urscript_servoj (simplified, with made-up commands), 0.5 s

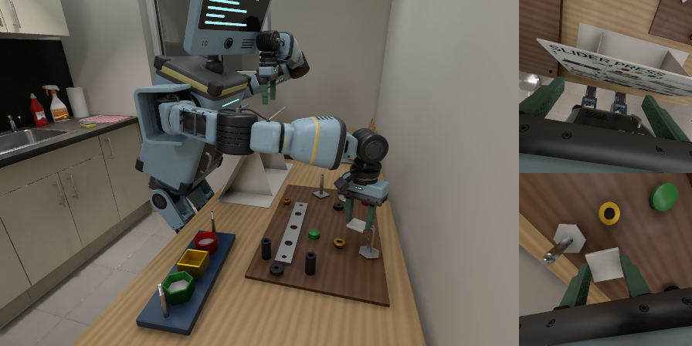R joints 115 36 -100 56 -84 82 -45, 642 -349 66, 1 0 -100, -90 43 -1, 43. L joints 133 24 -67 123 123 -105 106, 289 77 313, 0 0 -100, 0 -100 0, 110. Torso joints 434. Base. Camera 583 -1018 478, -28 88 -39, 96 29 -3
right: servoj([2.0062, 0.6255, -1.7488, 0.9743, -1.4655, 1.4396, -0.7901])
right: rq_move(155)
left: servoj([2.3297, 0.4254, -1.1626, 2.1386, 2.1491, -1.8301, 1.8571])
left: rq_move(0)
set_torso([0.434])
set_base([0.000, 0.000, 0.0000])

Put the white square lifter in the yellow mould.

right: servoj([2.0628, 1.0352, -1.7441, 1.5036, -1.5145, 1.4646, -0.8091])
right: rq_move(164)
left: servoj([2.3290, 0.4247, -1.1638, 2.1391, 2.1483, -1.8297, 1.8575])
